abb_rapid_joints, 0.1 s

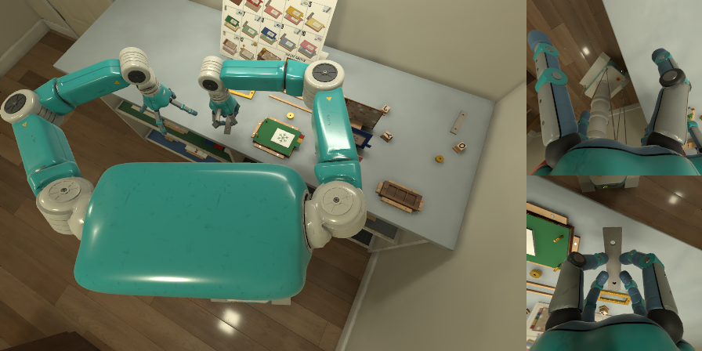R joints 87 19 -75 87 86 -88 44, 415 21 92, -1 0 -100, 76 65 0, 27, tips 0 -20 122, 19 0 122, 0 20 122, -21 0 123. L joints 70 58 -59 115 -93 95 67, 414 215 131, 1 0 -100, 100 -7 1, 124, tips 0 69 123, 92 0 112, 0 -69 123, -93 0 111. Torso joints 410. Base. Camera -64 -163 845, 34 7 -94, 3 -100 -6
T_ROB_R: MoveAbsJ [86.9,19.1,-74.7,87.3,85.9,-87.7,44.1], vmax, fine, tool0;
T_ROB_R: g_MoveTo 26.9;
T_ROB_R: Set_thumb [0.0,-20.1,122.2];
T_ROB_R: Set_index [18.9,0.0,122.5];
T_ROB_R: Set_middle [0.0,20.1,122.2];
T_ROB_R: Set_ring [-21.2,0.0,122.5];
T_ROB_L: MoveAbsJ [70.3,57.8,-58.8,115.3,-92.6,95.4,66.6], vmax, fine, tool0;
T_ROB_L: g_MoveTo 124.0;
T_ROB_L: Set_thumb [0.0,68.5,123.4];
T_ROB_L: Set_index [92.1,0.0,112.1];
T_ROB_L: Set_middle [0.0,-68.9,123.1];
T_ROB_L: Set_ring [-93.4,0.0,111.1];
Set_torso [410.2];
Set_base [0.0,0.0,0.0];

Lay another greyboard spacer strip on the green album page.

T_ROB_R: MoveAbsJ [87.0,19.0,-74.7,87.2,86.0,-87.8,44.2], vmax, fine, tool0;
T_ROB_R: g_MoveTo 12.2;
T_ROB_R: Set_thumb [0.0,-13.2,119.0];
T_ROB_R: Set_index [7.5,0.0,117.3];
T_ROB_R: Set_middle [0.0,9.7,117.3];
T_ROB_R: Set_ring [-9.6,0.0,117.5];
T_ROB_L: MoveAbsJ [70.3,58.1,-58.7,115.7,-92.6,95.3,66.6], vmax, fine, tool0;
T_ROB_L: g_MoveTo 123.8;
T_ROB_L: Set_index [96.1,0.0,108.2];
T_ROB_L: Set_middle [0.0,-68.8,123.2];
T_ROB_L: Set_ring [-96.5,0.0,108.1];
Set_base [7.4,4.9,-6.2];
